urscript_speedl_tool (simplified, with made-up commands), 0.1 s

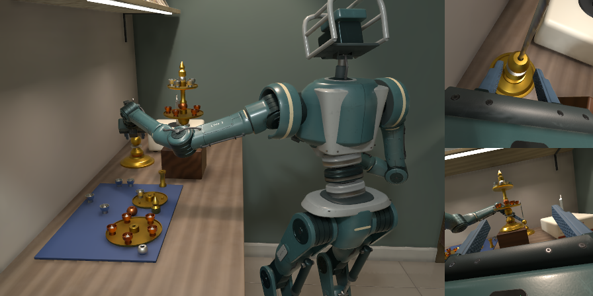R 227 365 1467, -91 -38 17, 18 -1 98, 110. L -370 444 1517, -13 67 73, 99 0 17, 54. Base. Camera 577, 0 31 95, 100 0 0

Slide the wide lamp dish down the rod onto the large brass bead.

right: speedl(in_tool([0.000, 0.000, 0.000, 0.00, 0.00, 0.00]), a=5)
right: rq_move(0)
left: speedl(in_tool([-0.063, 0.002, -0.109, 0.04, 0.04, -0.13]), a=5)
left: rq_move(171)
set_base([0.000, 0.000, 0.00])
